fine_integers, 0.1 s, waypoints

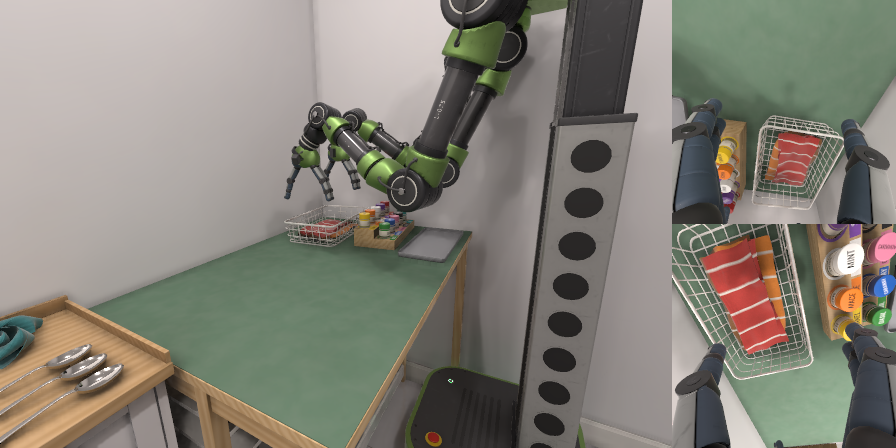R 577 -98 984, 0 0 -100, -99 12 -1, 126, tips 0 -75 145, 12 74 146, -12 74 146. L 564 127 979, 0 0 -100, 99 14 0, 126, tips 0 75 146, 12 -74 147, -12 -74 147. Base. Camera 1 913 1127, 49 -83 -25, -86 -50 -4
57653,-9812,98427,-20829,23512,-100,12610,0,-7505,14532,1152,7372,14647,-1151,7353,14648,56441,12702,97924,20584,23698,-43,12610,0,7482,14584,1152,-7436,14684,-1151,-7365,14693,0,0,0

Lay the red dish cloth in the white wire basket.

54447,-5358,98523,-21234,23085,4,12610,0,-7475,14494,1152,7343,14727,-1152,7391,14633,53331,16769,98134,20760,23565,17,12610,0,7475,14589,1151,-7424,14692,-1152,-7353,14701,37,-74,-2
